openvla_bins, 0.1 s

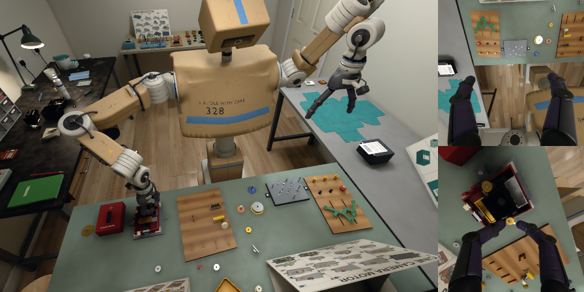R -277 259 876, 1 70 72, 37 -67 65, 18, tips 0 -18 146, 0 17 147. L 363 -110 681, 1 70 71, -98 15 -13, 126, tips 0 75 146, 0 -74 147. Base. Camera 888, -1 -70 -71

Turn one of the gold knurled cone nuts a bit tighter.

128 124 124 128 128 128 59 128 128 128 128 128 128 128 128 128 128 128 128 255 128 128 128 128 128 128 128 128 128
